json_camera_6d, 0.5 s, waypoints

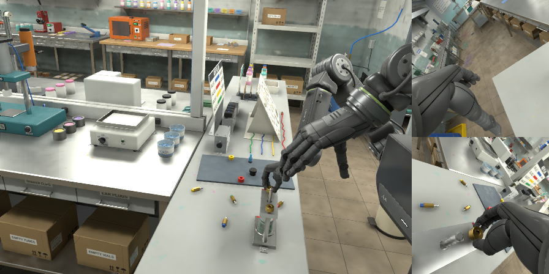R 212 166 1062, -5 91 42, -49 -39 78, 15, tips 8 27 103, 21 55 106, 6 54 105, -8 36 47, -18 35 43. L 178 56 537, -5 91 41, 100 5 0, 81, tips 13 10 103, 18 -89 104, 3 -90 105, -11 -90 102, -24 -88 86. Base. Camera 719, 5 -91 -41
{"right": {"position": [0.212, 0.166, 1.062], "rotation": [-0.872, 0.164, -0.462, -0.487, -0.386, 0.783], "gripper": 0.015, "thumb": [0.008, 0.027, 0.103], "index": [0.021, 0.055, 0.106], "middle": [0.006, 0.054, 0.105], "ring": [-0.008, 0.036, 0.047], "little": [-0.018, 0.035, 0.043]}, "left": {"position": [0.178, 0.056, 0.537], "rotation": [0.026, -0.409, 0.912, 0.999, 0.053, -0.005], "gripper": 0.081, "thumb": [0.013, 0.010, 0.103], "index": [0.018, -0.089, 0.104], "middle": [0.003, -0.090, 0.105], "ring": [-0.011, -0.090, 0.102], "little": [-0.024, -0.088, 0.086]}, "base": [0.000, 0.000, 0.000]}

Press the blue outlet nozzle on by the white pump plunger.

{"right": {"position": [0.211, 0.166, 1.059], "rotation": [-0.874, 0.163, -0.457, -0.483, -0.386, 0.786], "gripper": 0.017, "thumb": [0.008, 0.025, 0.103], "index": [0.021, 0.056, 0.106], "middle": [0.006, 0.055, 0.105], "ring": [-0.008, 0.035, 0.048], "little": [-0.018, 0.035, 0.043]}, "left": {"position": [0.178, 0.057, 0.536], "rotation": [0.026, -0.409, 0.912, 0.999, 0.053, -0.005], "gripper": 0.081, "thumb": [0.013, 0.010, 0.103], "index": [0.018, -0.089, 0.104], "middle": [0.003, -0.090, 0.105], "ring": [-0.011, -0.090, 0.102], "little": [-0.024, -0.088, 0.086]}, "base": [0.000, 0.000, 0.000]}
